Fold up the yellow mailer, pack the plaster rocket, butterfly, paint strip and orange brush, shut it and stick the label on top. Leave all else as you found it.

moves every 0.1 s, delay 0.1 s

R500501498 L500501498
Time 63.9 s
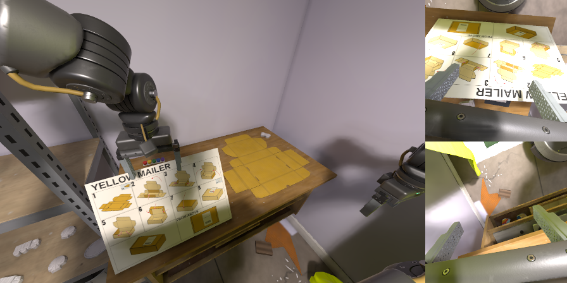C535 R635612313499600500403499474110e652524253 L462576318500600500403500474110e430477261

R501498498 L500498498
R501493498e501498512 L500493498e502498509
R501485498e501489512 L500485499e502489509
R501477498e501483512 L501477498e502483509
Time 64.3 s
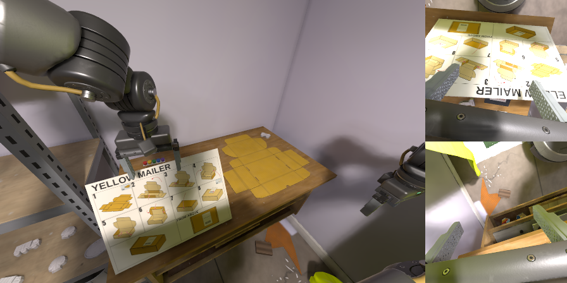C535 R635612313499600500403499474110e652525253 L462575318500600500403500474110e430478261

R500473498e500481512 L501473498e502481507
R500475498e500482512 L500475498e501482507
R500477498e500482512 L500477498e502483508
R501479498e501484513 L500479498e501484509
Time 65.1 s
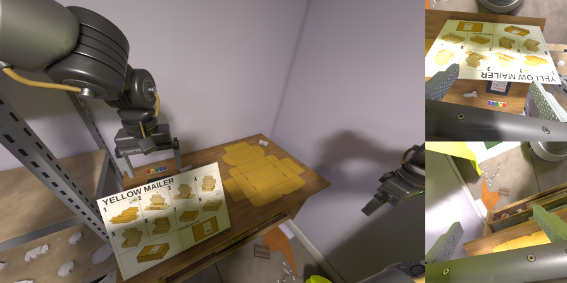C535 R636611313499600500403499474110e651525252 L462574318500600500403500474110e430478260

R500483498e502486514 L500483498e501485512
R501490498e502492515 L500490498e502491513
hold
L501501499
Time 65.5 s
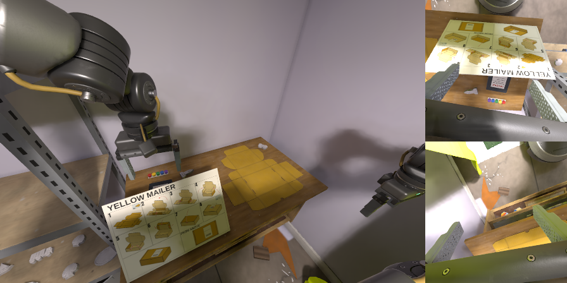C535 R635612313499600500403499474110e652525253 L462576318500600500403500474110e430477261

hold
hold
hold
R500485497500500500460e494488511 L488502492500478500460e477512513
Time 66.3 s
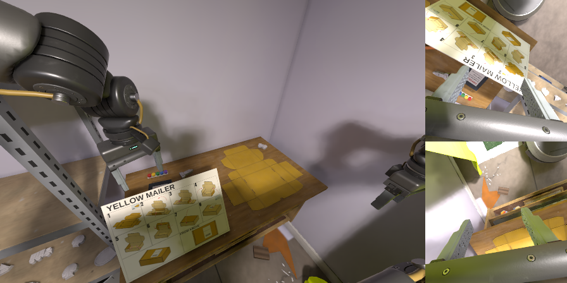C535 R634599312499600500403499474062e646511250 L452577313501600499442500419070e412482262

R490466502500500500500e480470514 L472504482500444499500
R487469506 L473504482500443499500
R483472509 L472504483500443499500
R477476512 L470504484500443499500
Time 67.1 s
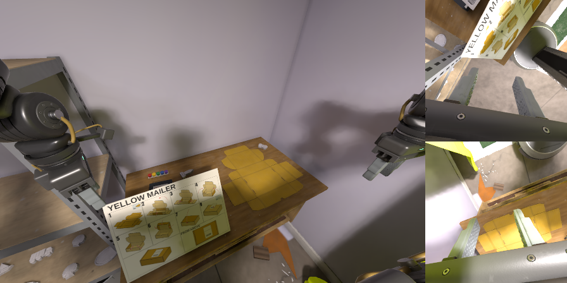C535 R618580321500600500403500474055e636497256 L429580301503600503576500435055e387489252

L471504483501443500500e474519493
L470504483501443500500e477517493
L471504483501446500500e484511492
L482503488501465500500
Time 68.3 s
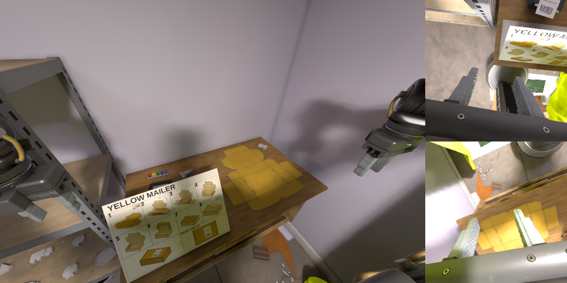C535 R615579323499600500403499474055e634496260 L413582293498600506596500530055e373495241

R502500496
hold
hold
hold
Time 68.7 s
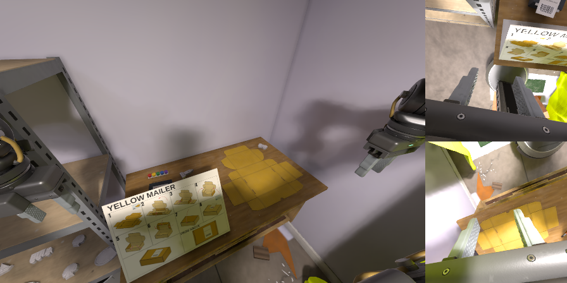C535 R615579322499600500403499474055e634496259 L413582293498600506596500530055e373495241

hold
B497500494
B492500483
B485500469
R503500495 L504499496 B479501457
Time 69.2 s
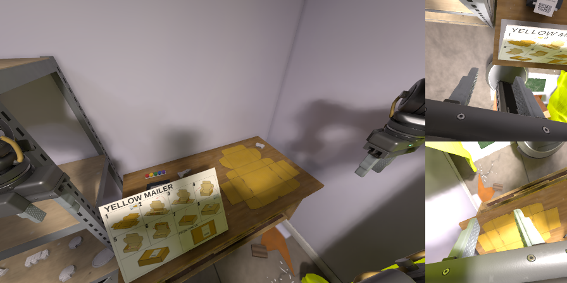C535 R615579322500600499403499474055e634495260 L413582292498600506596500530055e373495239

R504500494 B473501447
B469502437
R502500496 L501500498 B464502428
B462503424
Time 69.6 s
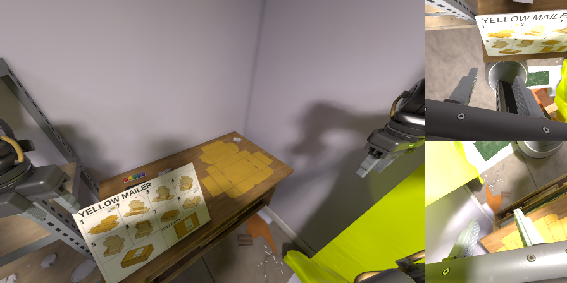C535 R615579322499600499403499474055e632495264 L413582293498600506596500530055e372495238

R501500496 L501500497 B461503423
B460503420
B460503421
B461503424
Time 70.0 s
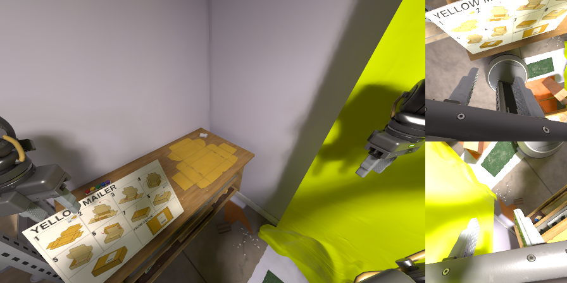C535 R615579323499600500403499474055e632496265 L413582293498600507596500530055e372495240

B463503428
B466502434
B471502442
B474502449
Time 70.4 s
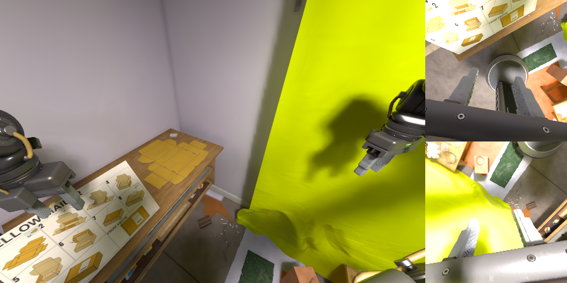C534 R616579326499600500403499474055e633496271 L414582297498600507596500530055e374495248

R500504509 B481501462
B488501476
R499505512 L499504510 B495501487
R495502507
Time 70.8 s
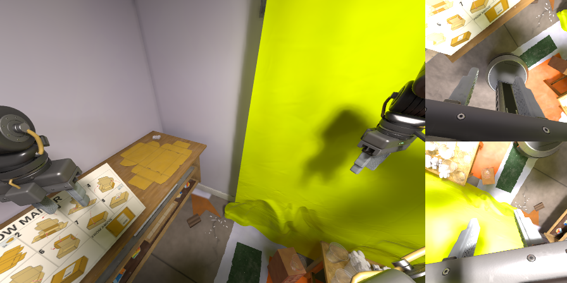C534 R616580329499600500403499475055e632497273 L414582300497600507596501529055e375496254

hold
hold
hold
hold
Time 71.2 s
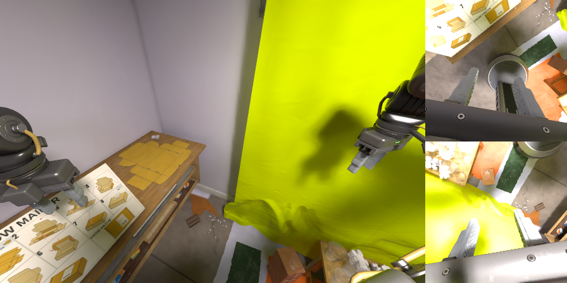C534 R616579329500600500403500474055e635496273 L414583300499600507595499530055e377497254

hold
hold
hold
hold
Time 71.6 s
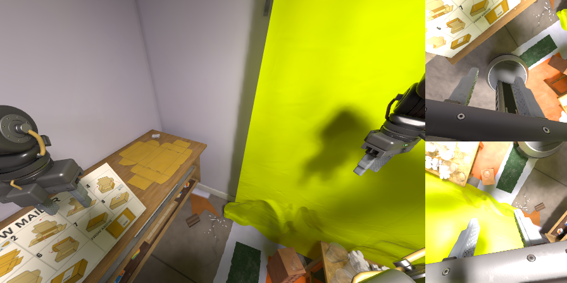C534 R620579327500600500403500474055e640498269 L418583298498600506596500529055e383494252

hold
R498501502 L497504502 B500500500
R496502503
R494503504500499501500 L494504504
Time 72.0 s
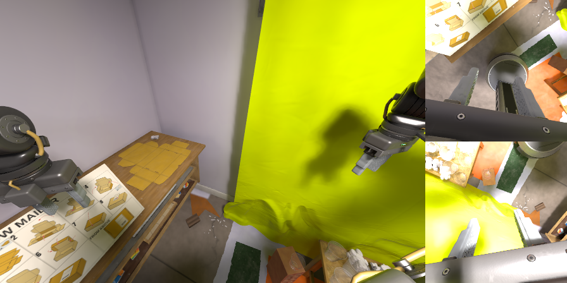C534 R617581328499600500403499475055e634497271 L415582299497600507596500529055e377495254

R494505505500499503500
R496508504500498504500
R498512504501497506500
R500516503501497508500
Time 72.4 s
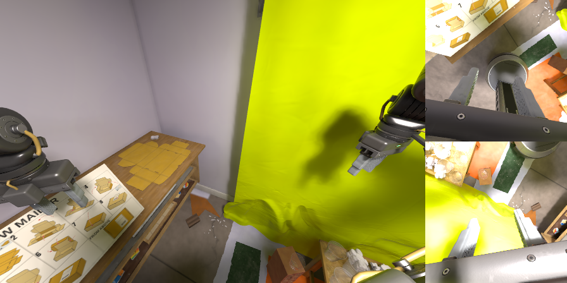C534 R616582329495600500404495472055e635499272 L414583299498600507596500530055e376496254

R501520503502496510500
R501523503502495511500e520526489 L507499500
R500527504503493512500e520530493
R498529505503492514500e519532497
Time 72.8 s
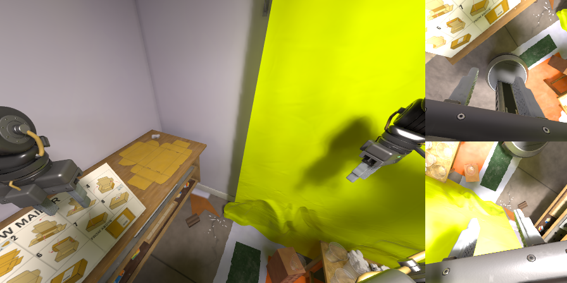C534 R618589328482598502407484466055e650509267 L418583298499600506596499530055e383495252

R492531507504491515500e517535501
R482532510504490516500e516540505
R473532512505488515500e514544509
R463531514506487516500e512547512
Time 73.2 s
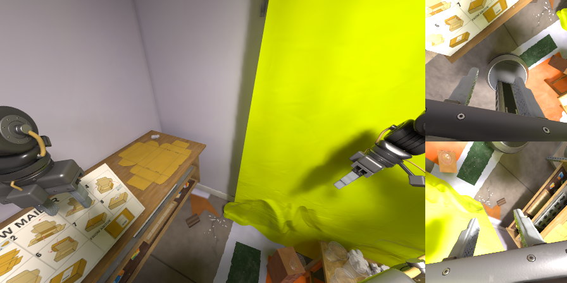C534 R610602331461592504418467453055e654525269 L418582298497600507596500529055e380494254

R455530516506485516500e509552518
R446528518507483517500e503553523
R438526520508481517500e499551527
R432523520510480516500e493547529
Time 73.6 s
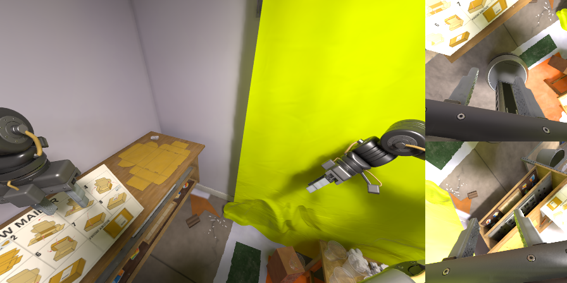C534 R589614338440580501440456433055e653548280 L413582299498600507596500530055e374496254

R428519518511479516500e488542535
R426514515512478516500e481535538
R423509511513476516500e474531544
R421505506514475515500e467528547
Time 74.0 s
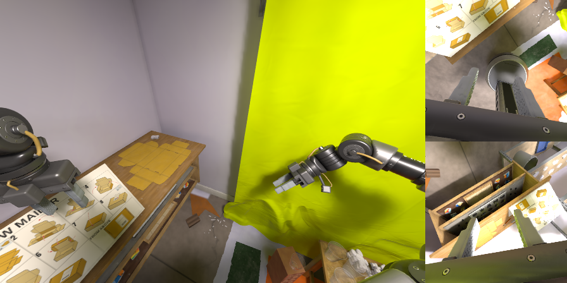C534 R561620343425565491474458413055e650569295 L414583299498600507595500530055e377496253

R421499502516474514500e459523552
R419495495517473513500e450517557
R422492489517473511500e442510558
R422489483519471510500e433501560
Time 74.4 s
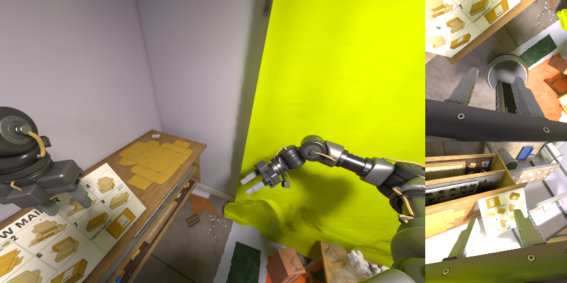C534 R530618341420555474516477404055e640578312 L419583298498600506596500529055e384494252

R425489480520471509500e427493557
R425489475521471508500e421484554
R430491472521471506500e418474547
R437493468522471504500e414466541
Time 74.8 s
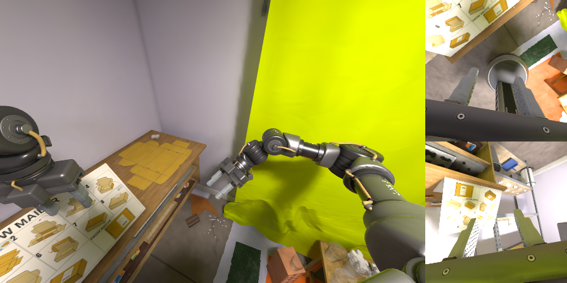C534 R498614332428555458554507416055e615576333 L419583298498600507596500529055e383494253

R448496467522471503500e413463532
R457499467522473502500e415458524
R463502469522473501500e414455515
R469506472522474500500e416453506
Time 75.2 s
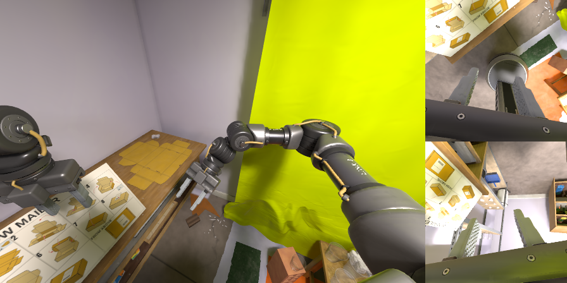C534 R477612318445567451581531451055e587561345 L419583298498600506596500529055e383494253

R474509477521475499500e418453498
R480512481521476498500e420454490
R485512485521477497500e423455484
R490512490520478497500e427458478
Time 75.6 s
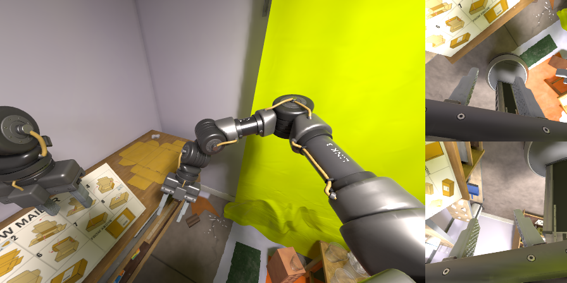C534 R467615309463582457592538494055e563544345 L419583298498600506596500530055e384494253

R494513495519479496500e432462474
R497513499518481496500e437467471
R498512502517483496500e441470469
R500510504516484496500e446475468
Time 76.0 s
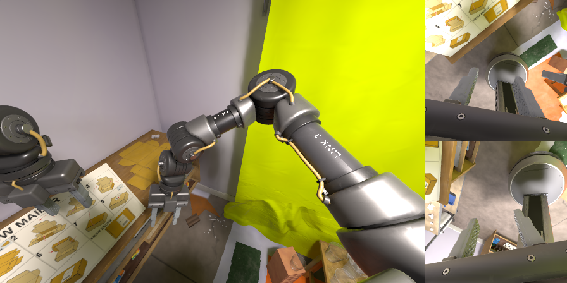C534 R463620307479593472591530529055e542528338 L419583298498600506596500529055e383494253

R501509506514486496500e450480468
R502508508513488495500e454484469
R503506509511489496500e459486470
R503504508509491497500e463490472
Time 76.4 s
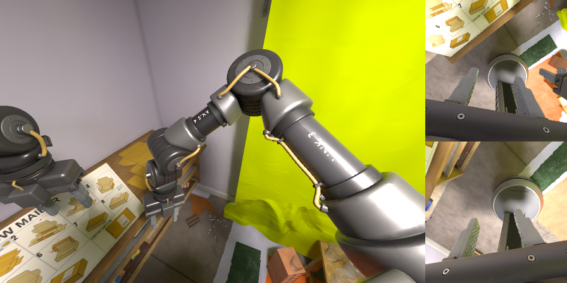C534 R463624309489599487584516551055e529519328 L419583298498600506596500530055e384494253

R503503508508493497500e468493475
R502503507506495497500e470497478
R502503505504496498500
hold
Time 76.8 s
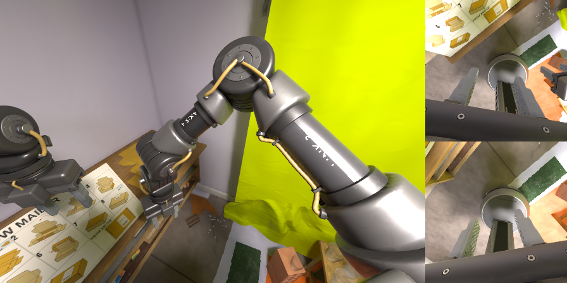C534 R463624312494600496580507560055e523515322 L419583298498600506596500529055e384494253

R502501502501499500500
R502501501
hold
hold
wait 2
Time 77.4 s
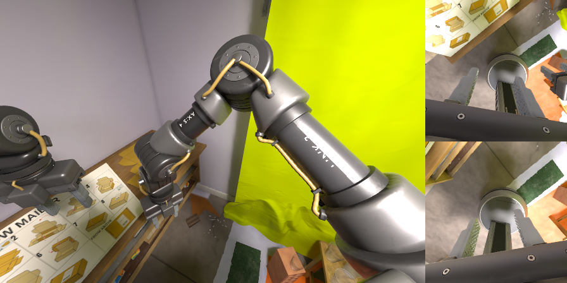C534 R464625312494600497579506561055e522514321 L419583298498600506596500529055e384494253

hold
R503502503
R503502504
R503502504
hold
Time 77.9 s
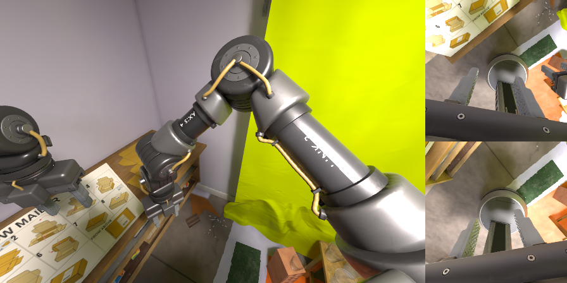C534 R464625313494600497579506561055e522514321 L419583298498600506596500530055e383494253

hold
hold
B503500498
B511500490
B524500478
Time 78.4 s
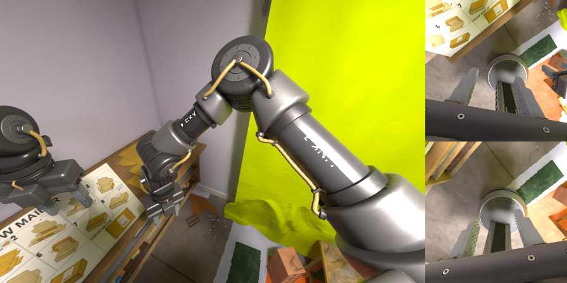C534 R464625313494600497579506561055e522514322 L419583298498600507596500529055e383494253

R502503505 B537499466
L502503509 B549498456
B558497448
B563497444
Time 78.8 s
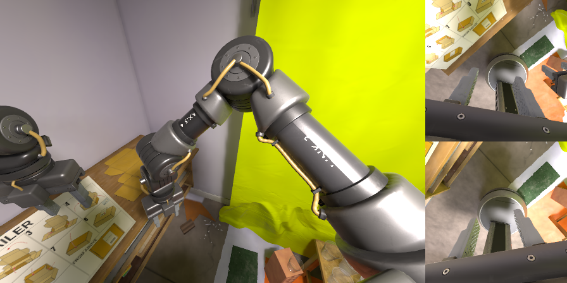C534 R464625313494600498579506561055e524514325 L419583298498600507596500530055e384494260

L503500503 B566496442
R504500499 B565496441
B560497446
B553497454
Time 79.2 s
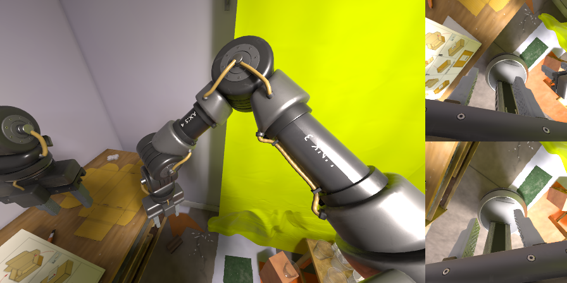C534 R465625312494600497579506561055e523514320 L419583297498600506596500530055e385494251

B544498462
B531499473
B519499485
R501499495 L501499494 B508499497
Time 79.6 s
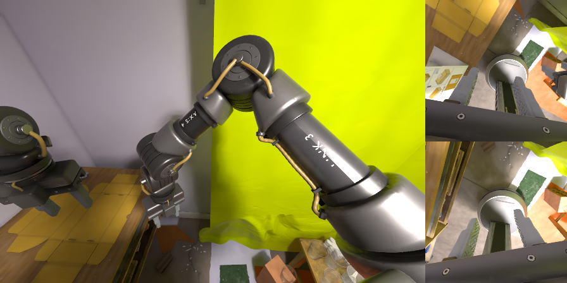C535 R464625312494600497579507561055e523514319 L419583297498600506596500530055e384494250

R501499495 B505499509
L502498495 B510499521
B517500532
L500502504 B525500545
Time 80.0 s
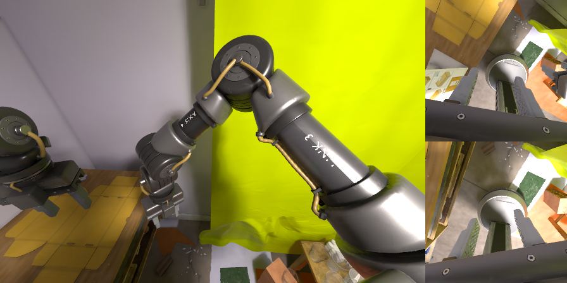C534 R464625313494600497579506561055e522514322 L419583297498600507596500530055e383494253

R499504505 B530501555
L499502502 B535501564
B539502571
R497499494 L496499493 B543503577
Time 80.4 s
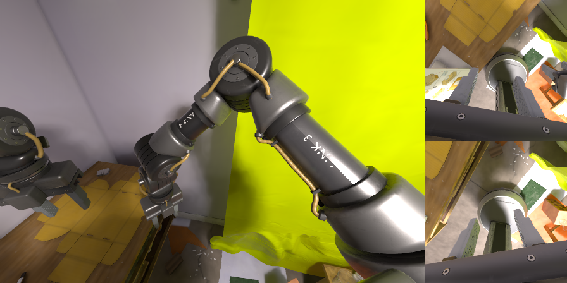C535 R462625311494600497579507561055e518514317 L417583296498600506596501529055e380494248

B545503582
B546504583
B546504585
B546504584
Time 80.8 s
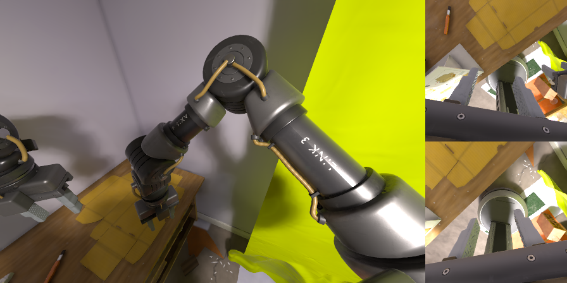C535 R459625308494600497579506561055e514514314 L414582293498600506596500530055e375495243

B545504579
B543504575
B540503569
L500501498 B536503560
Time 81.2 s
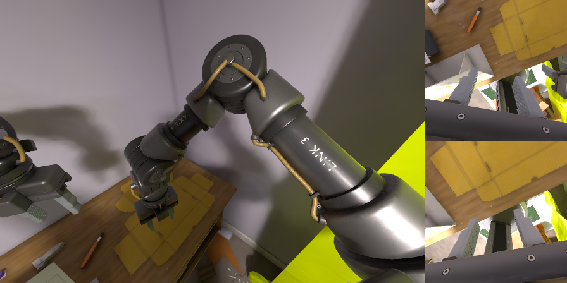C535 R459625308494600497579506561055e513514313 L414582293498600506596500530055e374495242

B531502552
B525502544
B519502532
L505499497 B513501522
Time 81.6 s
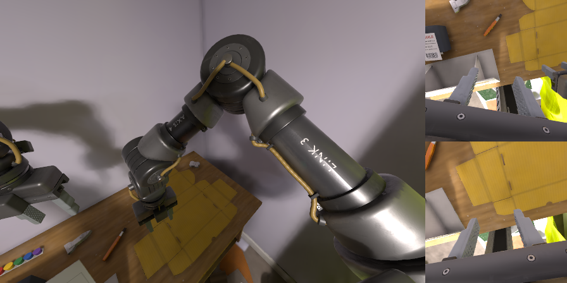C535 R459625307494600497579506561055e513514311 L413583292498600506596500530055e374495240

R505500500 L506499500 B506501508
L506500501
hold
hold
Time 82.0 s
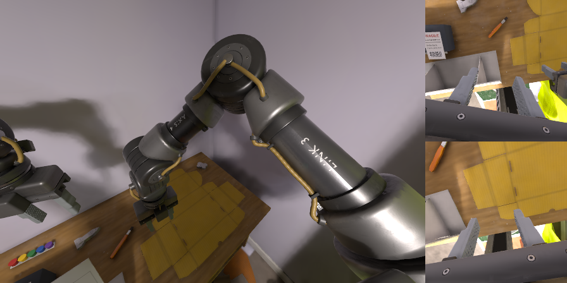C535 R459625308494600497579506561055e513514312 L413582292498600506596500530055e373495241

hold
hold
hold
hold
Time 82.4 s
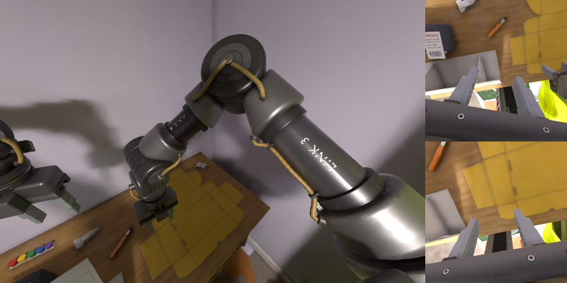C535 R459625308494600497579506561055e513514313 L413582292498600507596500530055e373495241

hold
hold
hold
R502503523500501504540e518521525 L509519511500500498540 B500500500
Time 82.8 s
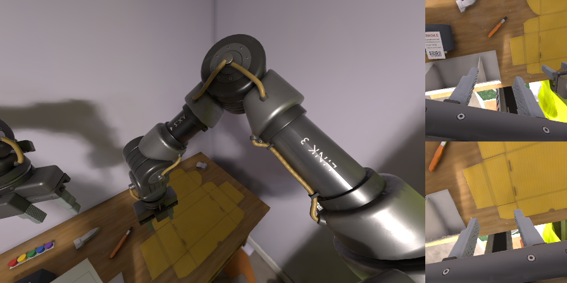C535 R458625308494600497579506561055e512514312 L413582292498600506596500530055e373495241

R504506547499503507500e535533541 L517538523500500496500
R512512563499504508500 L522551531499499496500
R520516565499504507500 L526554532499499496500
R527519561499504506500 L527555527499499497500
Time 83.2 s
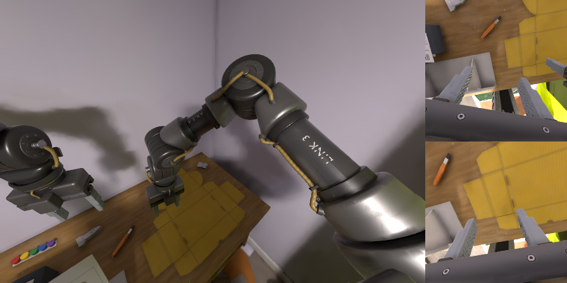C535 R462626325487599497580512559070e526522327 L420594301502600506595496530079e378501257

R531520556499505505500e527531522 L527555520499498497500e506539542
R534523549500505503500e525532519 L524556513e506540538
R535525543501504501500e526536518 L519558507500498498500e507543535
R535526536502504500500e525534515 L515559499501498498500e508546534
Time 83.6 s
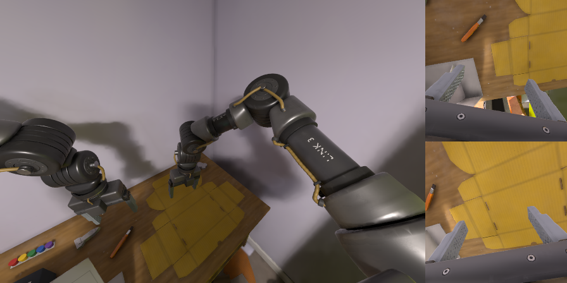C535 R470635346480598496582519553095e537532333 L427616308506600504594494532095e379515272

R537527531502504499500e527536513 L513559495501497498500e507554531
R544529529501504498500e526534510 L517559492e508560529
R550531528500504498500e524535508 L520558492500498499500
R553532527500504497500e522532506 L523557490500498500500
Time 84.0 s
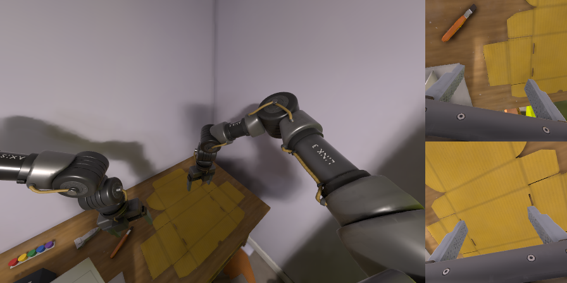C535 R487646361481598499585517549095e552544339 L434640309508600504593491535095e383535286

R554532522500504497500e523533504 L520556487500494501500
R553531516501503496500e523533502 L517551483500481502500
R553529511501500495500 L513543483500468502500e513554508
R556529508501487493500e513526500 L509527487500474502500e506539503
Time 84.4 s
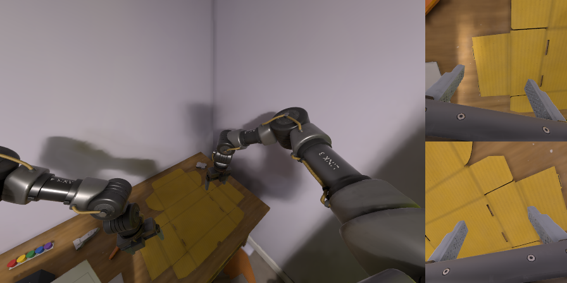C535 R507659370485599499588514545095e563555340 L441662303506600504588493546095e389554292

R555528506500476493500e509526499 Le501520499
R536519502500480495500e501520499
R516508500500491498500
hold
